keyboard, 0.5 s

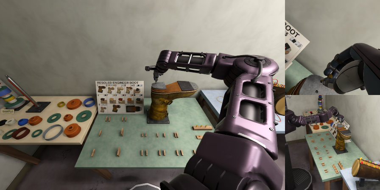R 87 319 524, 0 100 9, -1 -9 100, 1, tips 13 31 104, 20 45 104, 5 45 104, -8 36 47, -19 35 43. Base. Camera 683, 0 65 76, 100 0 0

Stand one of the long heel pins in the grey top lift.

> f3 x1 index 0 1 1 middle 0 1 0
